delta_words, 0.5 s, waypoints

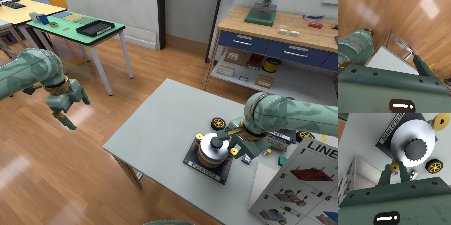R 221 455 210, -1 100 0, -43 0 90, 23. L -340 419 347, 0 100 1, 7 -1 100, 110. Base. Head 0 50. Camera 568, 0 77 64, 100 0 0

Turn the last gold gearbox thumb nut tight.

R right 1 away 1 cw 5 open 15 L right 0 B500500500 E499501
